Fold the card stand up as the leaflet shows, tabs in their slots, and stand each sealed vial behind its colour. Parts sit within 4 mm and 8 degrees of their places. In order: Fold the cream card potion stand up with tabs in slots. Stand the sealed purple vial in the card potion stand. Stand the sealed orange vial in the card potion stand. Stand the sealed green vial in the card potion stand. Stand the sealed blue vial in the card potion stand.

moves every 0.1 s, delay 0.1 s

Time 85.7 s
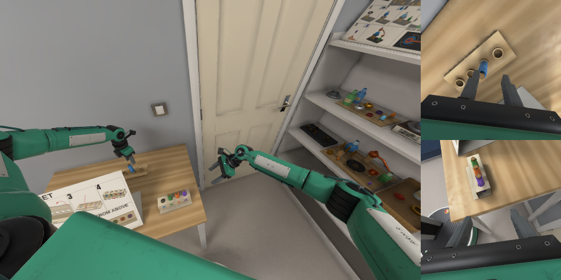C544 R501662356430571488484500599070e602603296 L381670386500600500585500447040e359563310

Le502498503
hold
L501498498
L500500498
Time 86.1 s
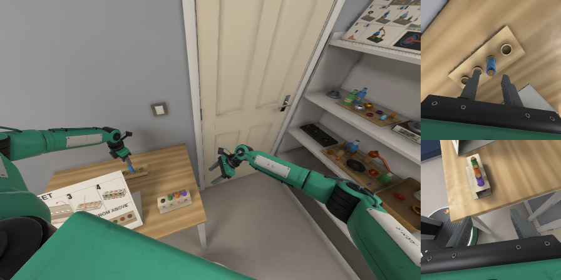C544 R501662356430571488484500599070e602603296 L379670386500600500585500447040e359563310

L500511498
L501522498
L501526498
L501523499
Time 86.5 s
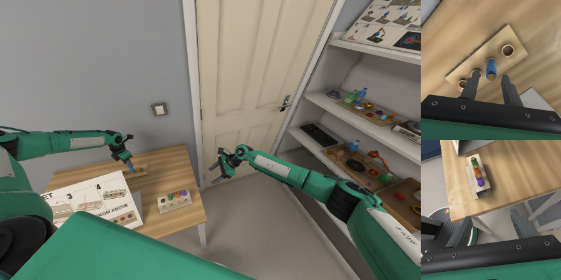C544 R501662356430571488484500599070e602603296 L379678385500600500585500447040e362566313

L501514498
hold
hold
L501497499500500500480
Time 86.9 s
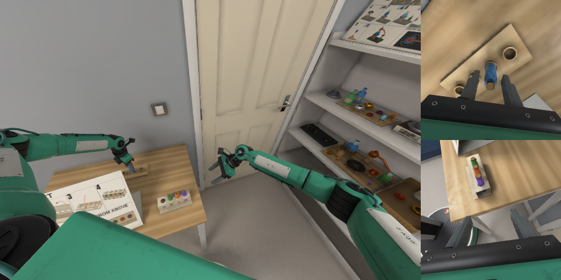C544 R501662356430571488484500599070e602603296 L379682385500600500585500447040e363567314

L501498499
hold
hold
L500497499501500500495
L500485499
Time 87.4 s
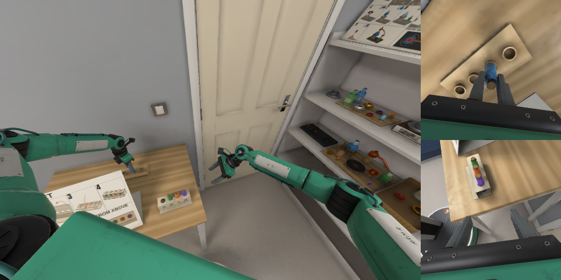C544 R501662356430571488484500599070e602603296 L379682385500600500585500447021e363567314

L503473499500500500500
L513467501
L525470503
L541479506e509492513
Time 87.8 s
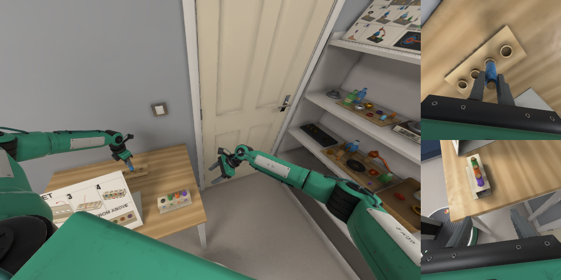C544 R501662356430571488484500599070e603603296 L382672386500600500585500447021e360563311

L552489507
L557493509
L556495507
L553494502
